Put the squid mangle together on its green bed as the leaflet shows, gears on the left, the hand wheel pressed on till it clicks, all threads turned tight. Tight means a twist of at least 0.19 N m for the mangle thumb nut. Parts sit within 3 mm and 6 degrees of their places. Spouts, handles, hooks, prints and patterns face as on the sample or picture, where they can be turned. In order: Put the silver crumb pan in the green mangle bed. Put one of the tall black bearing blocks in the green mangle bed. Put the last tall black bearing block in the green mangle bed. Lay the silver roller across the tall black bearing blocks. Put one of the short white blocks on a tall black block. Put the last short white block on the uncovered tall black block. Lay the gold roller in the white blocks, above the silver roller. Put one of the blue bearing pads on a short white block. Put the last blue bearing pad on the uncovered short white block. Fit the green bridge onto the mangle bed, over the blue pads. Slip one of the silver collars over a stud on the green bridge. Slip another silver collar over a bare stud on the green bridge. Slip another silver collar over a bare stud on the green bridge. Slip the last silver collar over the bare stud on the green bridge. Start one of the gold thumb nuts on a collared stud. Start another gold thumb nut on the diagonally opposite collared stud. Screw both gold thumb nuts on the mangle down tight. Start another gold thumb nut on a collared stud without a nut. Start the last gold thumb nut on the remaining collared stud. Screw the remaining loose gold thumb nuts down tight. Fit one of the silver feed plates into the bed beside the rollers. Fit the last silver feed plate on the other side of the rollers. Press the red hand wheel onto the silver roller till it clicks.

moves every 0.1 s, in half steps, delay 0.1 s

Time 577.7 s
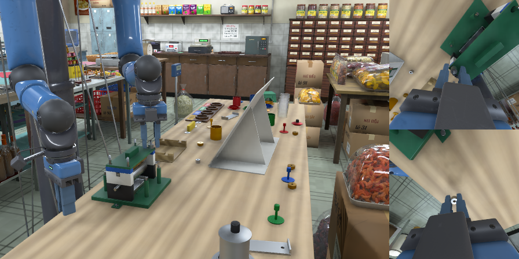C516 R425606433500600500569500427015e381538498 L469585495501600500403501477026e443535570

L543462548500480500500
L556484563500474500500
L562510571500470500500
L561534569500470500500
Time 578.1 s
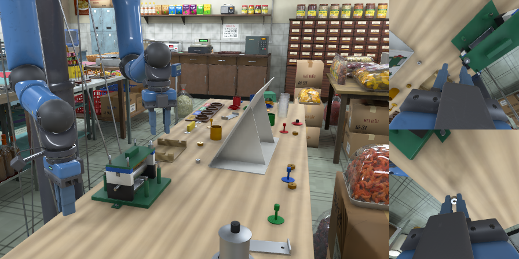C516 R425606433500600500569500427015e381538498 L477578503500600500406500465031e444536574

L559546566500470500500
L559552566500470500500
L558552564502470499500
L552550561502472499500
